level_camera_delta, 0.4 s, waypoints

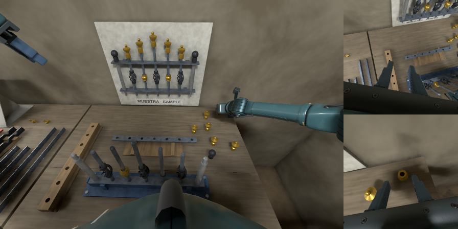R 282 493 562, 2 70 72, 100 -1 -2, 48. L -376 140 375, 19 90 39, 90 0 -44, 33. Base. Head 0 43. Camera 562, 0 69 73, 100 0 0

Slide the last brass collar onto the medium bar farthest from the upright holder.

R504540536 B500500500
